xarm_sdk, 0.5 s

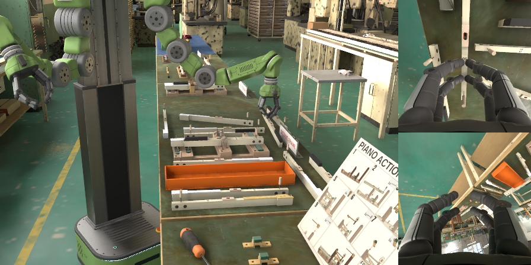R 469 -463 311, 53 24 -82, -8 97 24, 22, tips 18 -19 146, 18 19 146, -18 19 146, -18 -19 146. L 448 554 74, -1 0 -100, -52 -85 1, 0, tips 18 8 145, 18 -8 145, -18 -9 145, -18 8 145. Base. Camera 1706 -781 634, -76 56 -34, 59 80 0
right.set_servo_cartesian([469.1, -462.6, 310.5, 163.9, 31.8, 175.8])
right.set_gripper_position(146)
right.move_thumb(18.5, -18.9, 146.4)
right.move_index(18.4, 18.8, 146.5)
right.move_middle(-18.4, 18.6, 146.2)
right.move_ring(-18.4, -18.6, 146.1)
left.set_servo_cartesian([448.2, 554.2, 74.2, 179.7, 0.4, -31.5])
left.set_gripper_position(1)
left.move_thumb(18.4, 8.2, 144.7)
left.move_index(18.4, -8.0, 144.9)
left.move_middle(-18.4, -8.6, 145.4)
left.move_ring(-18.4, 7.7, 145.3)
base.move(0.0, 0.0, 0.0)

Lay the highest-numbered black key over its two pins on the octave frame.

right.set_servo_cartesian([469.1, -462.8, 310.5, 163.9, 31.9, 175.8])
right.set_gripper_position(145)
right.move_thumb(18.4, -18.8, 146.1)
right.move_index(18.4, 19.0, 146.5)
right.move_middle(-18.4, 18.6, 146.6)
right.move_ring(-18.4, -18.3, 146.5)
left.set_servo_cartesian([448.0, 554.3, 38.0, 179.8, 0.4, -31.5])
left.set_gripper_position(72)
left.move_thumb(18.4, 18.7, 146.1)
left.move_index(18.4, -18.6, 146.9)
left.move_middle(-18.4, -16.8, 146.4)
left.move_ring(-18.4, 16.9, 146.3)
base.move(0.0, 0.1, 0.0)
